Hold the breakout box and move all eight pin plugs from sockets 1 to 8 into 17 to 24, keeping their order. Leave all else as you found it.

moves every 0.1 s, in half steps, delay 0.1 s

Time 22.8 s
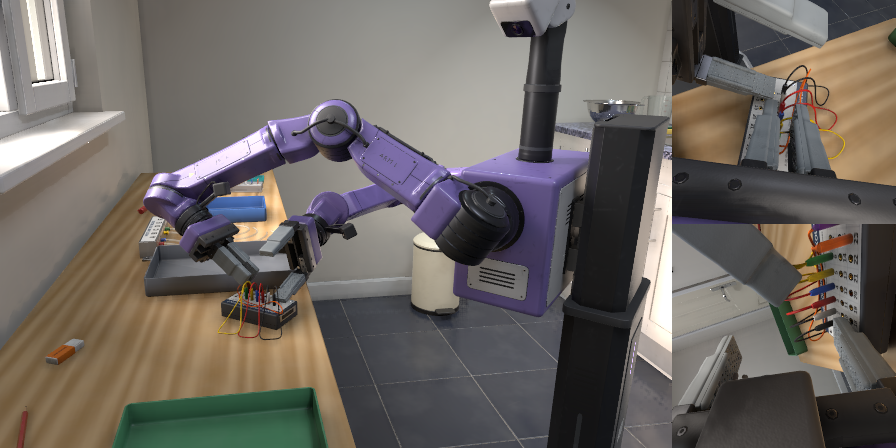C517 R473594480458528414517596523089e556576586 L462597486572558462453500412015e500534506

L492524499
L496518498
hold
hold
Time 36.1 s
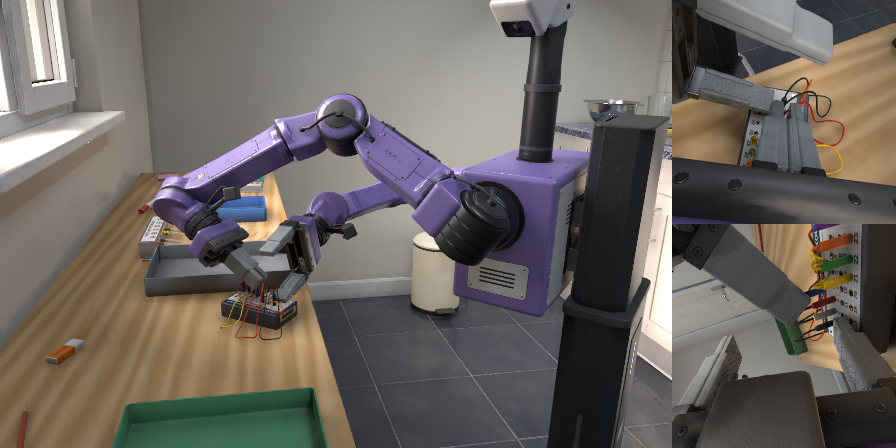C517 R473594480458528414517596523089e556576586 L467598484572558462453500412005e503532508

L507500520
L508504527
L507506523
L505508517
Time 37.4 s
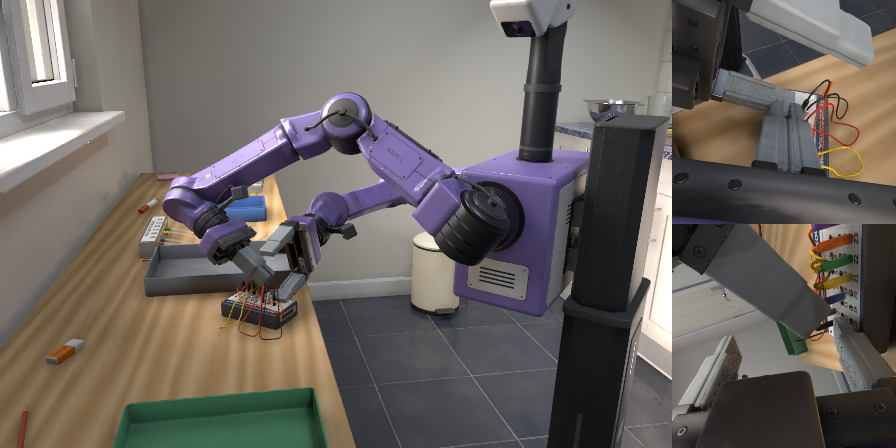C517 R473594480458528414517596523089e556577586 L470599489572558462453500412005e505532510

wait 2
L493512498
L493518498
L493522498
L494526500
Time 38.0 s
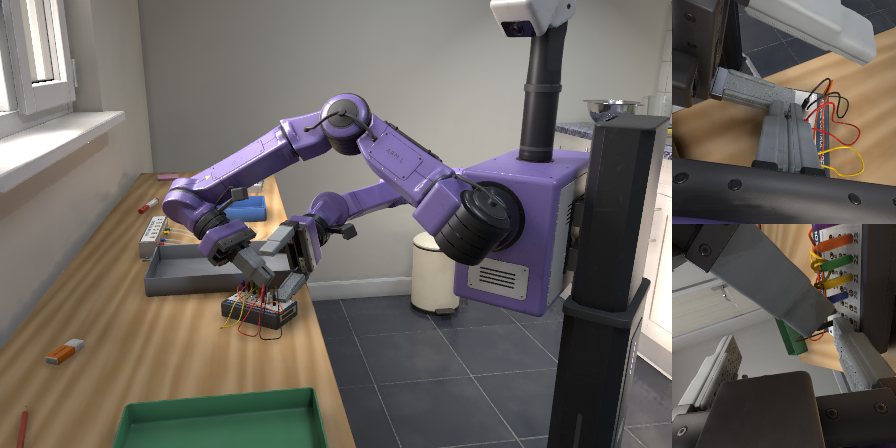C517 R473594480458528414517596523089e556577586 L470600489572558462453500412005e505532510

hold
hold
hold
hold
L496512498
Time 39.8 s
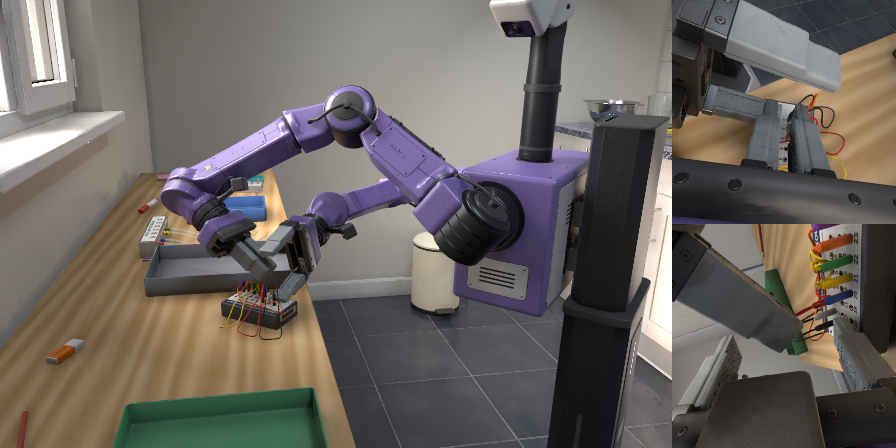C517 R473594480458528414517596523089e556577586 L471594485572558461453499412015e507529509

L489530491
L480532502
L480532504
L486530505
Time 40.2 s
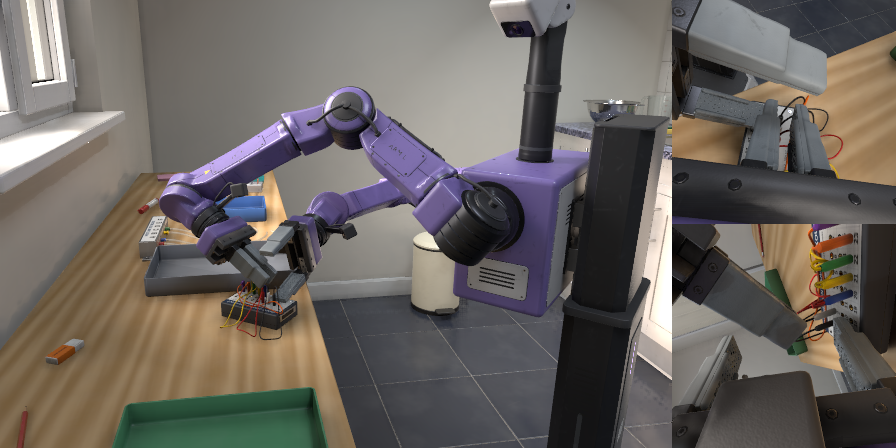C517 R473594480458528414517596523089e556576586 L471597482572557461453499412015e506530509

L491524502
L496518498
hold
hold
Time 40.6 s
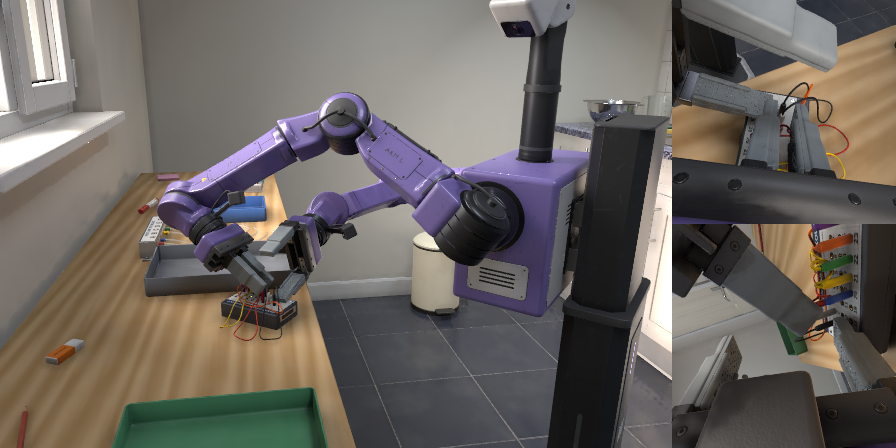C517 R473594480458528414517596523089e556576586 L470600482572557461453499412015e504532509

hold
L494506500501500499493
L494506500501500499493
L494506500501500499494
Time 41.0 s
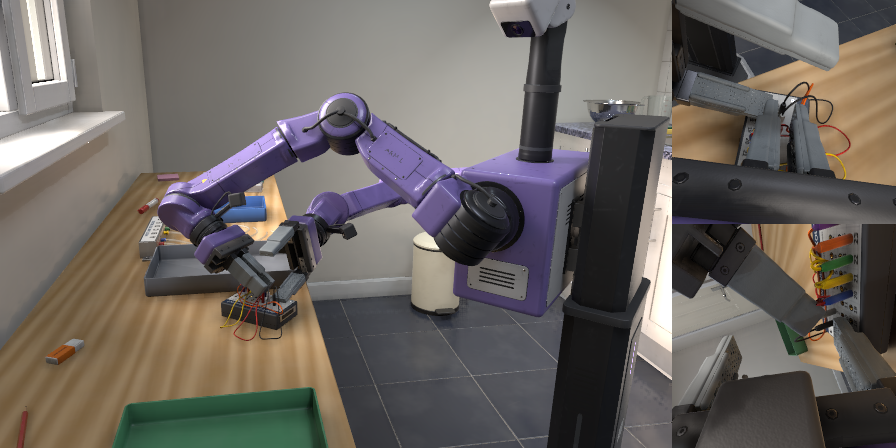C517 R473594480458528414517596523089e556577586 L470601482572557461453499412006e504532509

L493506498500500500500
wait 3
L493498498
L493490498
L493484498
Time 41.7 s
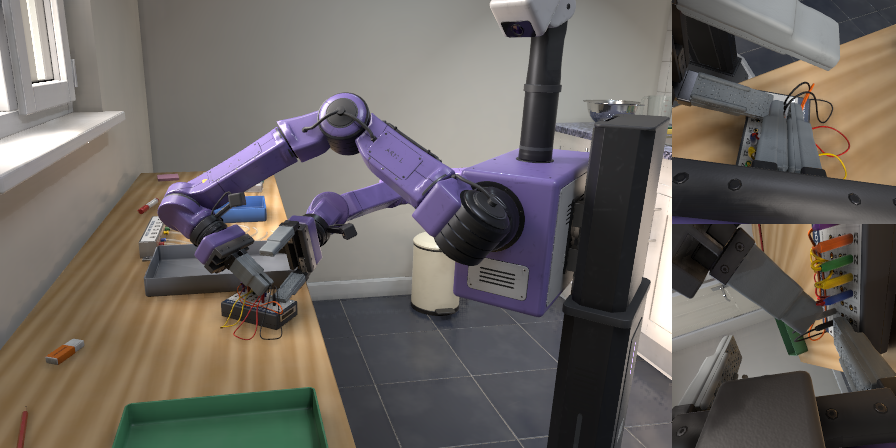C517 R473594480458528414517596523089e556577586 L470601482572557462453500412005e504532509

L494480500
L498484504
L502492511
L507500520
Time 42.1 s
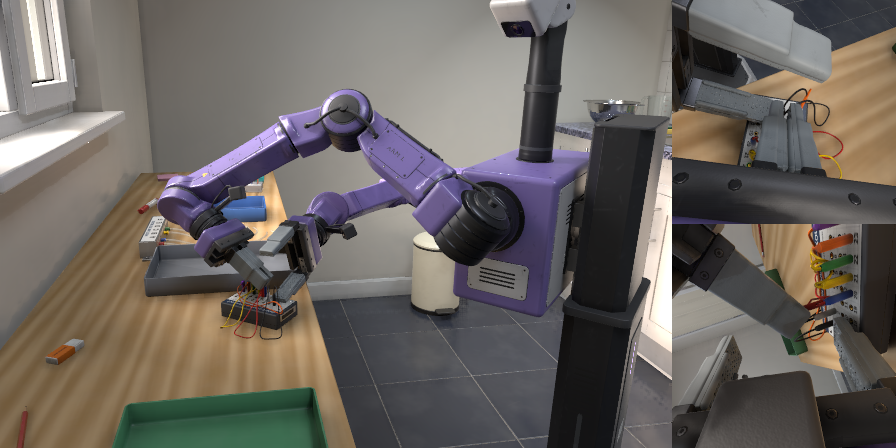C517 R473594480458528414517596523089e556577586 L470597483572558462453499412005e505530509

L510502526
L508506525
L505508517
L499512508
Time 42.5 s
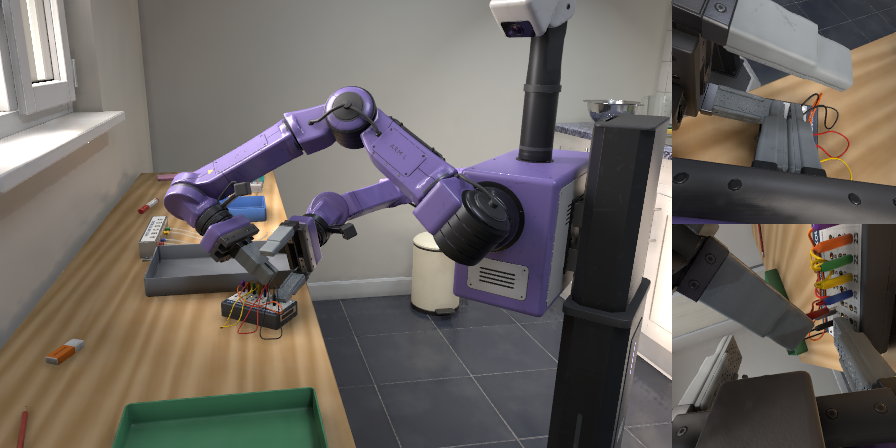C517 R473594480458528414517596523089e556577586 L472597486572558461453499412005e507529510

L497514503
L494516500
L494518500e498510507
Le498510507
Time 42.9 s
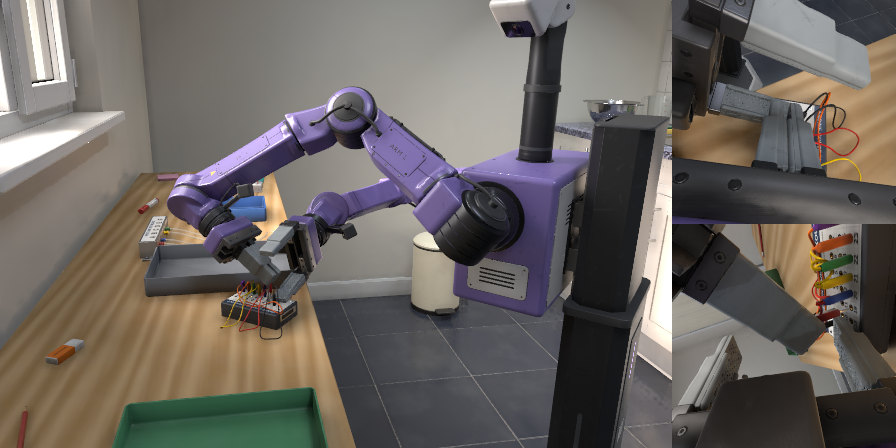C517 R473594480458528414517596523089e556577586 L473598488572558461453500412005e508529511

hold
hold
hold
L493514498
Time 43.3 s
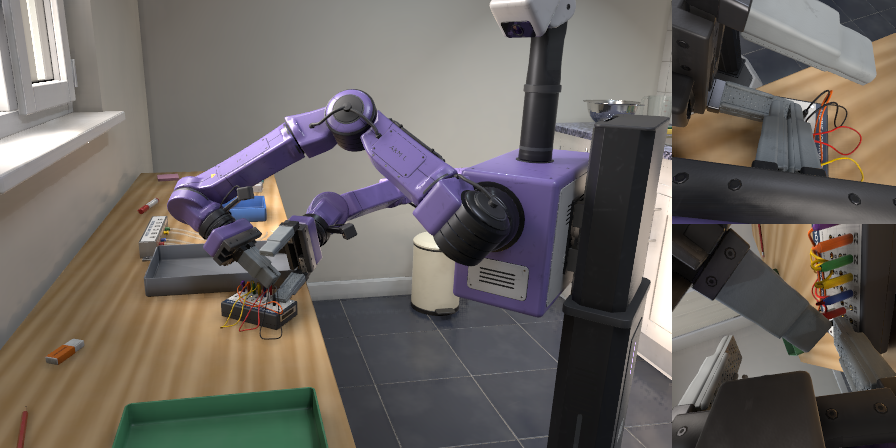C517 R473594480458528414517596523089e556577586 L473599488572557461453499412004e507531511

L493520498
L493524498
L493526498
hold
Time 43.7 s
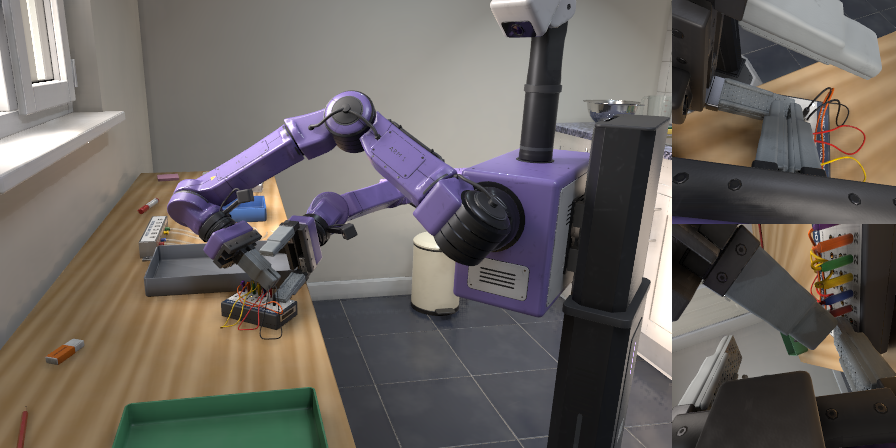C517 R473594480458528414517596523089e556577586 L473601488572557461453500412004e507531512

hold
hold
L494512500
L494506500501500501510
L494504500
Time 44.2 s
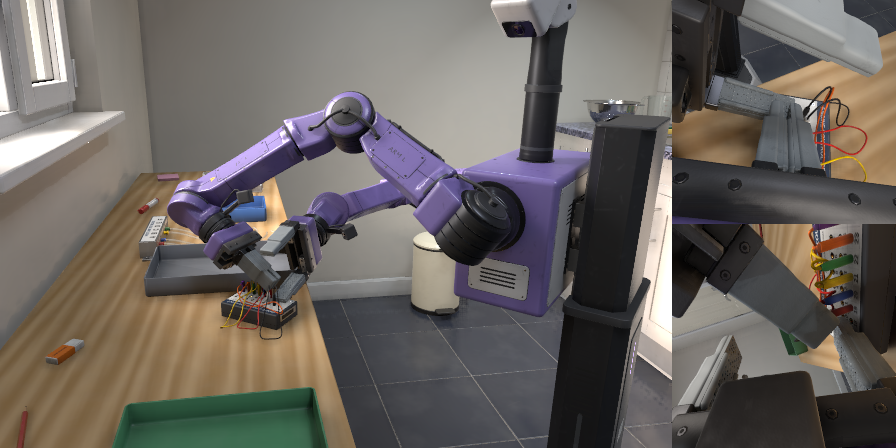C517 R473594480458528414516596523089e556577586 L473601488572557461453499412004e506532511

L495500497500500500500
hold
L495500497
L493492498
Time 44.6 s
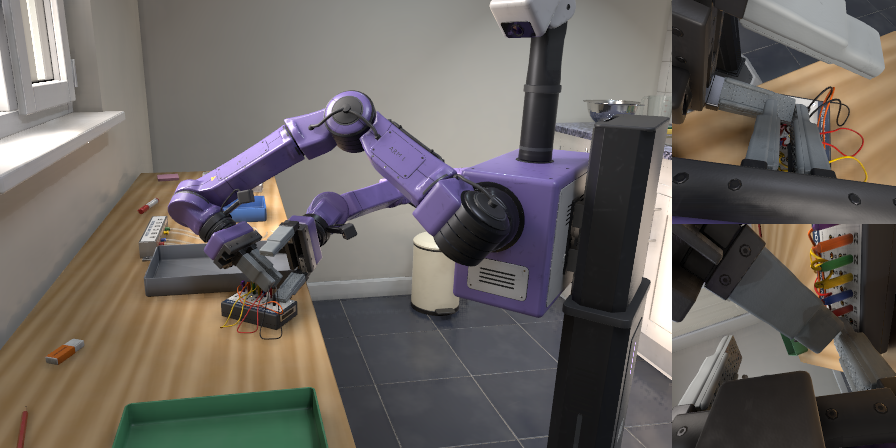C517 R473594480458528414517596523089e556577586 L473601488572558461453499412014e507531512

R496530496 L493480498
R496520496 L493472495
R496510496 L493470493
R495500497 L494474487
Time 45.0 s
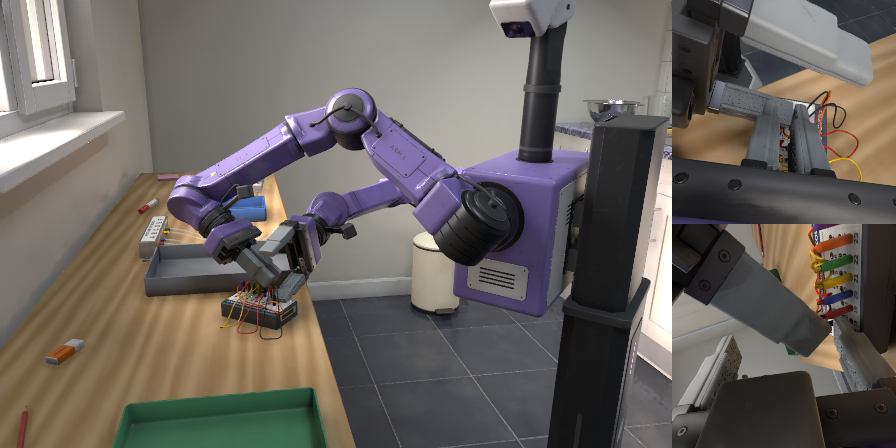C517 R473594480458528414517596523090e555576586 L473598488572558461453499412014e508530511

R499492496503500495500 L497478481
R510490491 L500482479
R524490484 L504486478
R532494482 L509492476
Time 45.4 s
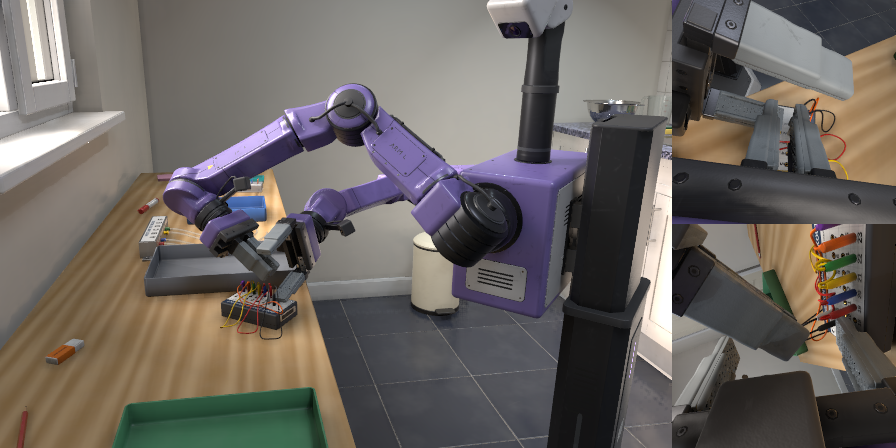C517 R473593480459531414520595525094e555574586 L472594485572557462453500412014e509527509

R531502486 L512496474
R519514491 L511500477
R510522496e500502503 L508504479e504498504
R504528499e500508500 L508506488
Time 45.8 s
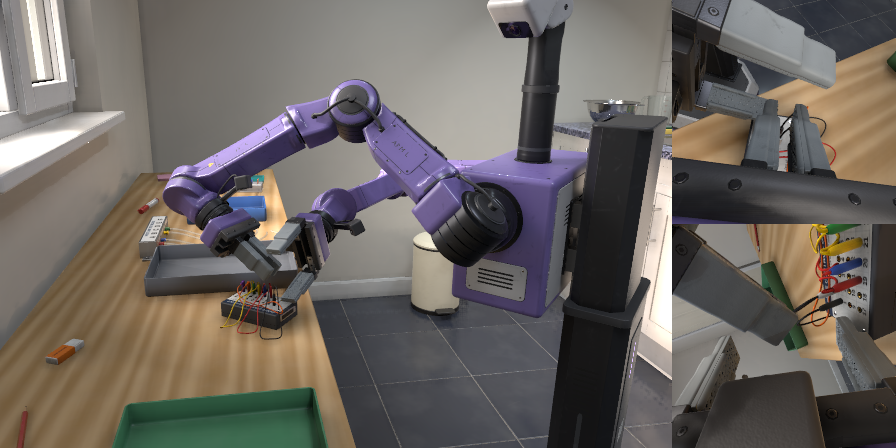C517 R477593477458531415520595525094e555571587 L473593481572557462453500412014e510526509

R503532500e501516499 L505508493
R501534499e500516497
hold
L497506497
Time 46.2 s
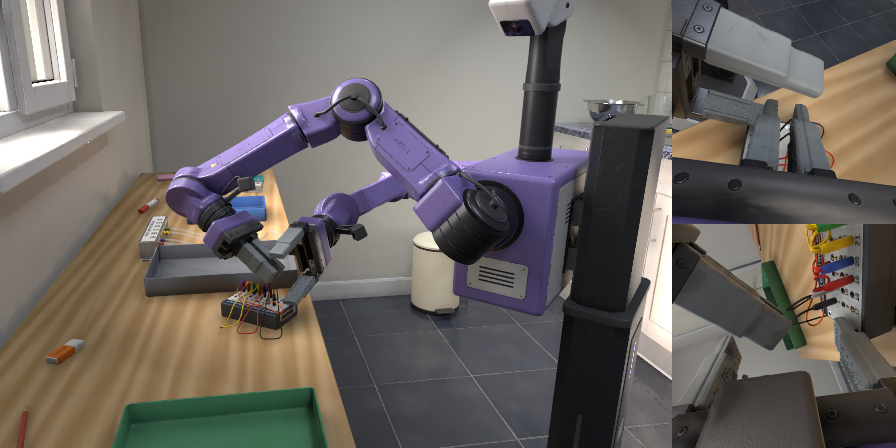C517 R478594477458529414518596523090e556572587 L475593480572558461453499412014e510525510

hold
hold
hold
L496514498
L494524500
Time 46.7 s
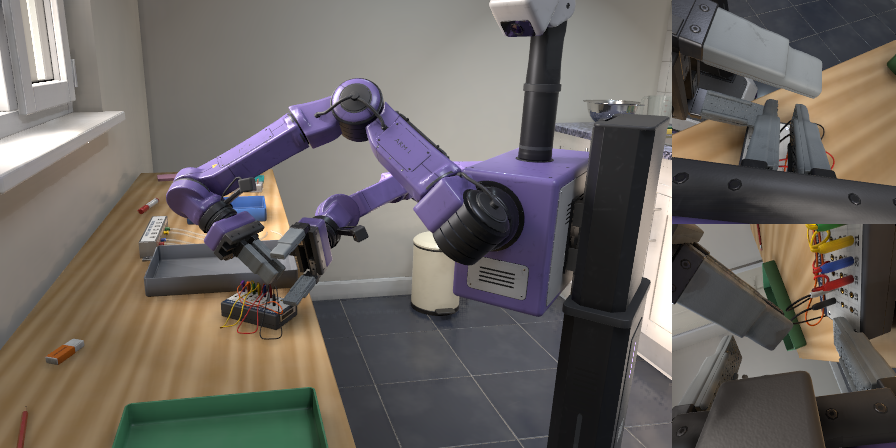C517 R478594477457528414517596523089e556573588 L475593480572558461453499412014e510526510

L486532505
L474534510
L474532510
L481528506
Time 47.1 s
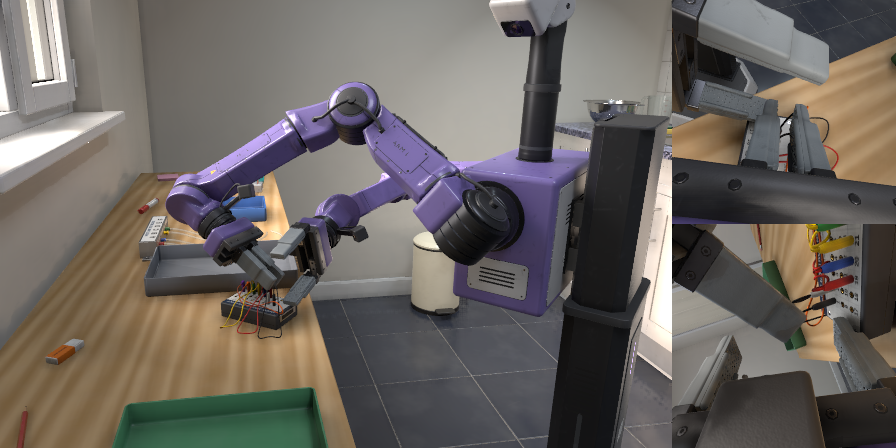C517 R478594477457528414517596523089e556573588 L474597480572557461453499412015e508528510

L491524502
L496518498
hold
hold
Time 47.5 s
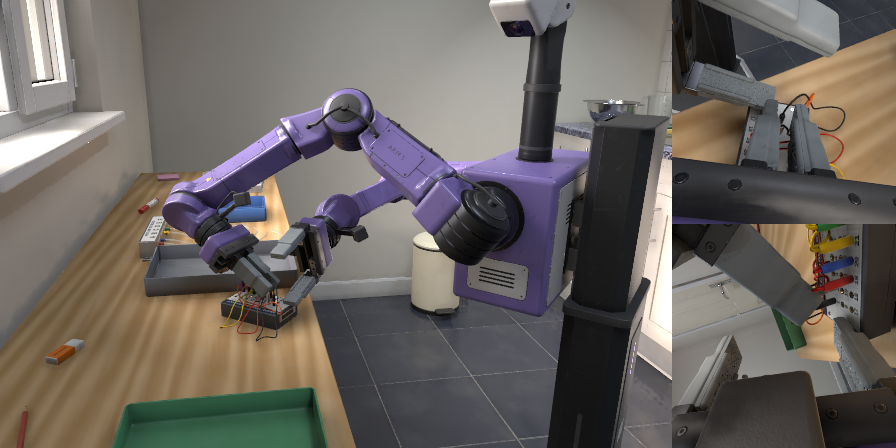C517 R478594477457528414517596523089e556573588 L472600481572557461453499412015e506530510

hold
L496504498500500500486
hold
hold
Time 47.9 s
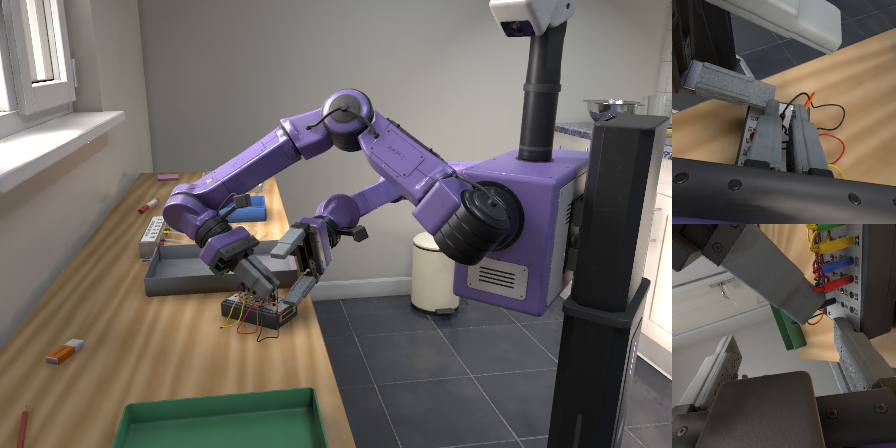C517 R478594477457528414517596523089e556573588 L473601481572557461453499412005e506530510

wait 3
L494496500
L494490500
L494484500
L494480500
